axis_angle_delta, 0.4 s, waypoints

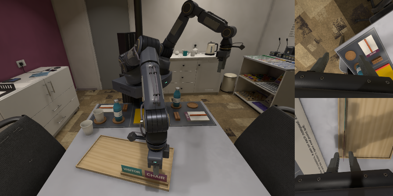R 528 -534 98, 0 0 -100, -53 85 0, 24. L 519 202 311, 0 0 -100, 0 -100 0, 76. Base. Camera 736 -811 581, -58 67 -46, 76 64 -3

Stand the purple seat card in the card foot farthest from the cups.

right position: -0.2 -0.3 -0.4; rotation: -0.01 0.04 -1.00 6.7
left position: 0.0 0.0 0.0
base: 0.0 0.0 0.0
